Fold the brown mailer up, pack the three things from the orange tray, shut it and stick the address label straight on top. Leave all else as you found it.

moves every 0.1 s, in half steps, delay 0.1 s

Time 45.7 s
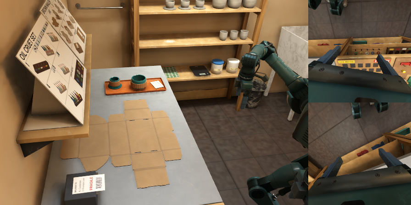C534 R614681524501600500491500400110e654638586 L613677367499600499491499400110e687630356

hold
R500494500 L500494500
R500480500e500482500 L500480500e500482500
R500464500e500464500 L500464500e500464500
R500452500e500452500 L500452500e500452500
R500450500e500452500 L500448500e501452502
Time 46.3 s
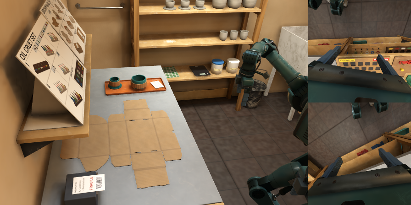C534 R614674524501600500491500400110e654632586 L613670367499600499491499400110e687624356

R500452500e500454500 L500452500e500454500
R500462500e498458501 L500464500e501458497
R500482500e499474503 L500482500e501474497
hold
hold
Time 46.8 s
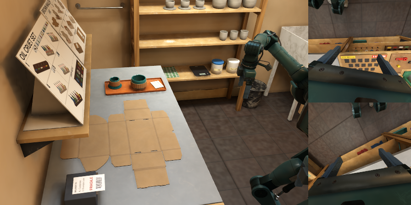C534 R614667524501600500491500400110e654624586 L613662367499600499491499400110e687615356

R500498500
hold
hold
B502498501
B505494503
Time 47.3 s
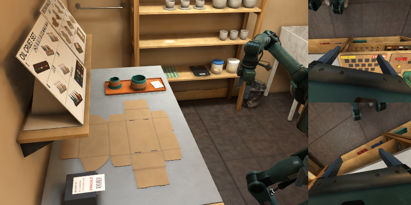C534 R613666524501600500491500400110e654624586 L613662367499600499491499400110e687615356

B509489506
B513484510
B518480512
B522475515
B525472516
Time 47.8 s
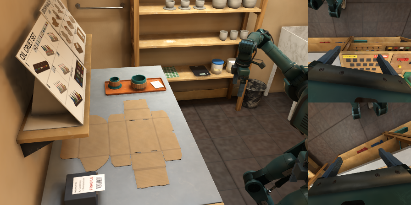C534 R606666529501600500494500400110e646624592 L611662372499600499494499400110e686615362

B527468519
B529466520
B531464522
B533463522
B534462522
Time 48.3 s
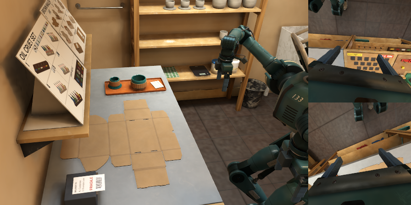C534 R589666540501600500501500400110e625624605 L605662384499600499502499400110e680615379

B534462522
B533463522
B531464522
B530466521
B527469519
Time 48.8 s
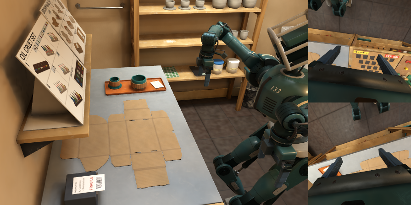C534 R568666551501600500509500400110e599624619 L597662397500600499510499400110e672615398

B525472517
B522475515
B518479512
B514483509
B509488506
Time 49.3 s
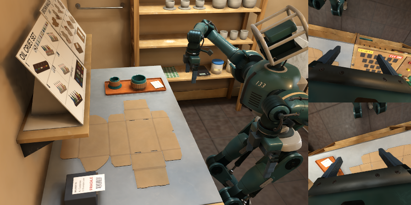C534 R553667558501600500515500401110e579624627 L590662405500600499515499401110e665615411

B505494504
hold
hold
hold
hold
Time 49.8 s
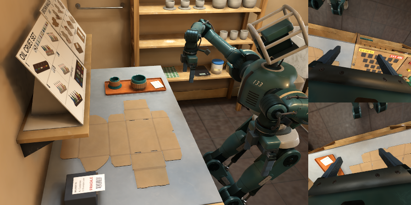C534 R551666559501600500516500401110e575624629 L590662406500600499516499401110e664615414

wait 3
L499502498
L497506495498502504500
L492510491498506508500
L490514487495508512500
L486518485495510515500
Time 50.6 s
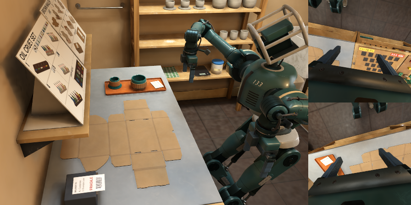C534 R551666559501600500516500401110e575624629 L588664405496600498514499401110e665617413

L481520483494512517500
L474522483492514521500
L468524484489518525500
L461524488487522529500
L453522495485526530500
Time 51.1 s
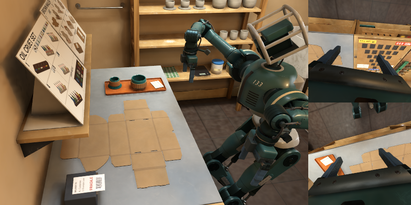C534 R551666559501600500516500401110e575624629 L581670401474596492499491400110e669627408

L443520501483532534500
L433514512481536539500e506558478
L423504527479540543500e500564477
L416490543476544547500e491566477
L406474553469550553500e481566479
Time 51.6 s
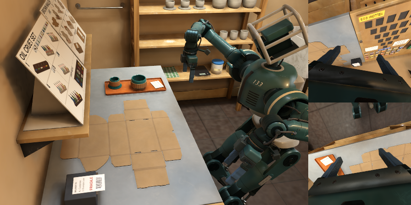C534 R551666559501600500516500401110e575624629 L565673404443582490476472407110e670638404

L396450557457554560500e472564480
L395428555446556567500e461560481
L400410566437556570500e453554484
L410392576428554575500e446544488
L425392577423546574500e441542491
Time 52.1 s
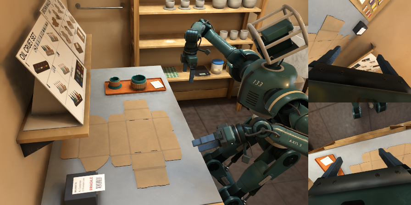C534 R551666559501600500516500401110e575624629 L539656420406535501469420449110e661655399

Re499500498 L437394566420538573500e439534495
L445406560421530570500e437528496
L453418570421526567500e430520500
L463436587420526566500e426514504
L474448606417526568500
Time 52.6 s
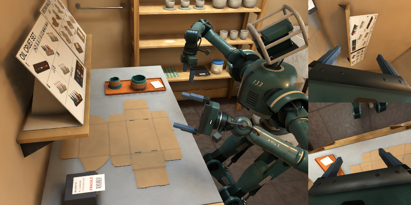C534 R551666559501600500516500401110e575624629 L523630442407480530529408527110e641664398

L487468619414526567500
L496488630413528565500
L505508639411530566500e422496521
L511532640412532564500e422498525
L515558635411532562500e427490527
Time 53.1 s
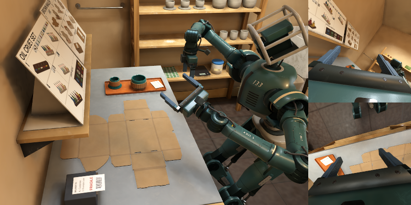C534 R551667559501600500516500401110e575624629 L522627473434472569575472560110e625664401

Re498500501 L521574625411534562500e432482531
L521592611410538560500
L518604589412538555500
L513612569412540552500
L509614546414540547500
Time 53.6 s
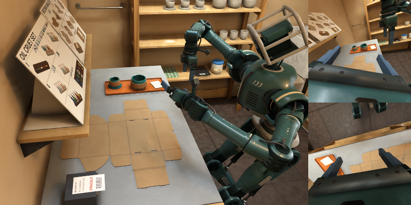C534 R551666559501600500516500401110e575625629 L526650502467514593582554521110e607660409

L503610524416538543500
L498604504418538539500
L491594485423536534500
L484582470424534529500
L480568458426532525500
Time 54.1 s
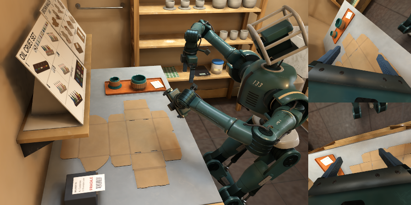C534 R551666559501600500516500401110e575625629 L526677504482569570552567448110e595651419

L479552452432528522500
L478538448437524519500
L477524446442520516500e479474531
L478512450449518512500e481482527
L481506456454514509500e485484525
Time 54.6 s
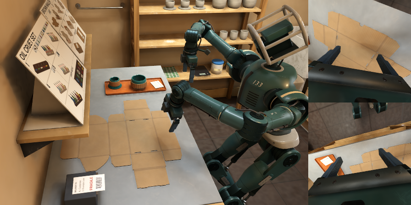C534 R551666559501600500516500401110e575624629 L520687492479594526526531409110e589643428

L483502459460510507500
L484496465466508506500
L488494472474506504500
L492494482483504503500
L496496489489504502500
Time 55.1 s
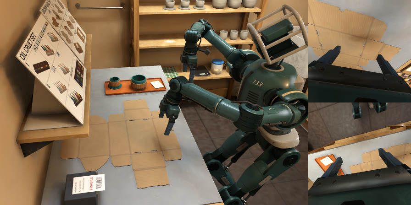C534 R551666559501600500516500401110e574624629 L516687482475597499517503402110e586638434

hold
hold
R478510487499528498460 L498508504500500500460
R458520472497554495460e484494472 L498514508500500500460
R446528464496568493460e480496466 L498518508500500500460
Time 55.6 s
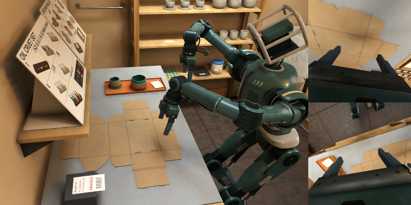C534 R548668557501600499503499400102e574624628 L516688482475597496516500401104e586638435

R446526464494570494460e480498466 L499518510500498500460
R447526466495568496460e480502466 L499516510500498500460
R447524466495568496460e481502465 L499516510501500502460
R445526465495568496460e480504463 L499516510501500502460
R446526467495568496460e481506465 L499516510500500500460
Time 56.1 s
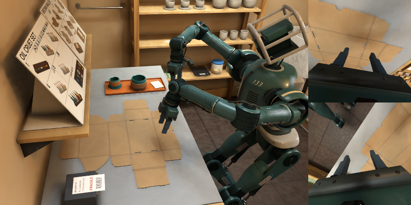C534 R534674548505600493444497417057e568624618 L515692484474596496517500401059e584640436

R447526466492568495460e481506465 L499516510500500500460
R446528464491568496460 L498518508500500500460
R446528464491566496465 L498518508500500500464
R445530465489568497500 L499518510
R445530465486566496500 L499516510
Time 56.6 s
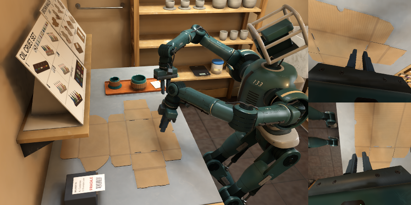C534 R520682539504599484407498465012e563626609 L515697487474597496517500401014e583641437

R445530465485566498500 L499516510
R445532463483566499500e489512474 L498516508
R445532465483566499500 L498516508
R445532465481566500500 L499516510
R445534465479566501500 L499516510
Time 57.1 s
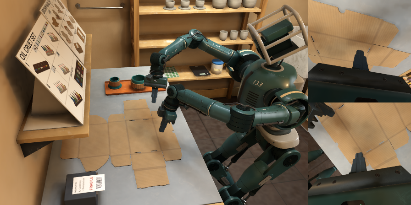C534 R506690529493596472403500524000e560630602 L514701489474597496517500401000e582643439

R445536465478566502500 L498516508
R443534466477564504500 L498516508
R444534468477564504500 L499516510
R445534470478564502500 L499518510
R445536470478564502500 L498518508
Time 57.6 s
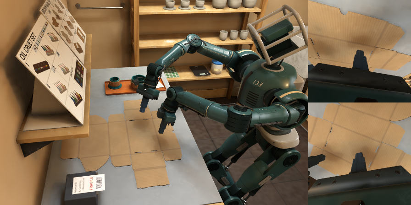C534 R491699521473589464433509574000e557635595 L514705492474597496517500401000e580645441

R442536469479564503500 L498516508
R442534469477566504500e492528447 L498516508
R449532472479562503500e492538451 L501516509
R466520483485540502500e494530471
hold
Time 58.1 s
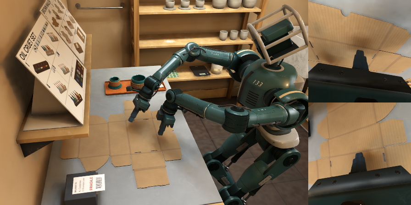C534 R477709513452582469482525595000e555641582 L514709494474597496517500401000e579647442

hold
hold
R496526493500500504500 L495526496
R492550486500500507500e495536487 L493548492
R495554487e493542488 L494552494
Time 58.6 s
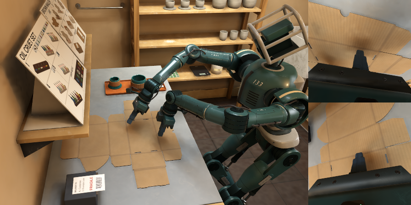C534 R476712512450581470484526595000e554643580 L513713493474597495517500401000e579648442

R497536495e495530496 L498536497
R500516500e500510500 L500518500
hold
hold
hold
R500506500
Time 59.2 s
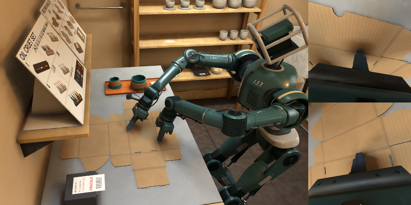C534 R476718511449580469483526595000e553650579 L513718493474596496517500401000e578652442

R500508500
hold
hold
R510508501501500495500 L513508502
R524510505503498489500 L525508504
R544512507504496479500 L544508507
